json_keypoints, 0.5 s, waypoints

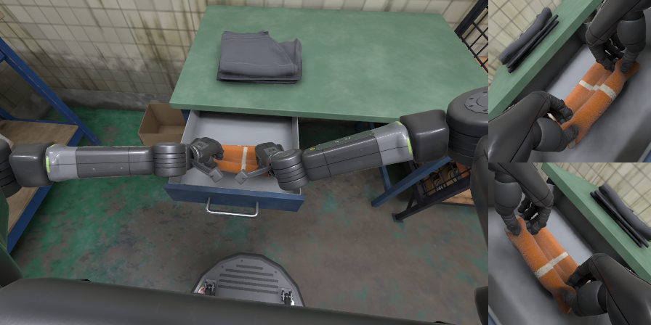R 435 -10 745, 6 2 -100, 94 34 6, 0, tips 17 44 123, 17 61 126, 2 57 124, -12 50 121, -27 55 110. L 435 141 745, 6 -2 -100, -94 34 -7, 5, tips 18 -46 123, 22 -67 126, 4 -66 125, -12 -57 120, -28 -62 109. Base. Head 6 54. Camera 102 8 1324, 51 6 -86, 10 -99 -1
{"right": {"points": [427.3, -12.4, 864.8, 425.1, -13.0, 744.4, 443.9, -6.3, 745.7], "thumb": [17.1, 44.0, 123.0], "index": [17.0, 61.2, 125.9], "middle": [2.2, 56.6, 124.5], "ring": [-12.1, 50.3, 120.9], "little": [-27.4, 54.5, 109.6]}, "left": {"points": [427.1, 144.1, 865.0, 423.2, 145.6, 744.5, 446.6, 137.0, 746.2], "thumb": [18.3, -46.2, 122.9], "index": [22.1, -66.8, 125.7], "middle": [3.9, -65.6, 125.0], "ring": [-11.8, -56.5, 120.1], "little": [-27.9, -61.9, 109.4]}, "base": [0.0, 0.0, 0.000], "head": [0.100, 0.948]}

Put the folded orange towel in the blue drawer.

{"right": {"points": [424.5, -12.6, 853.1, 418.6, -13.3, 732.8, 437.7, -6.5, 733.6], "thumb": [20.2, 76.8, 103.8], "index": [19.5, 37.2, 116.2], "middle": [4.1, 47.8, 120.4], "ring": [-12.2, 50.5, 121.0], "little": [-27.3, 54.5, 109.6]}, "left": {"points": [425.2, 143.8, 853.0, 420.1, 144.7, 732.7, 438.8, 137.8, 733.5], "thumb": [20.3, -78.0, 103.7], "index": [20.5, -44.9, 118.0], "middle": [4.1, -54.2, 120.7], "ring": [-11.5, -56.2, 120.3], "little": [-27.9, -61.8, 109.4]}}
